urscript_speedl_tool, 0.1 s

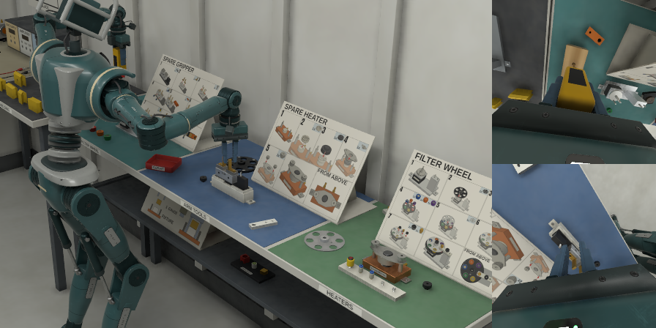R -41 1037 2302, 1 100 -1, -97 1 -24, 21. L -524 973 3157, 0 100 1, 64 1 -76, 42. Base. Camera 1193, 0 42 91, 100 -1 0

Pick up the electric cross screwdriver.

speedl(in_tool([0.224, -0.022, 0.075, -0.01, 0.00, 1.08]), a=5) # right
rq_move(207) # right
speedl(in_tool([-0.002, 0.003, -0.100, 0.00, 0.00, 0.00]), a=5) # left
rq_move(181) # left
set_base([0.000, 0.000, 0.00])
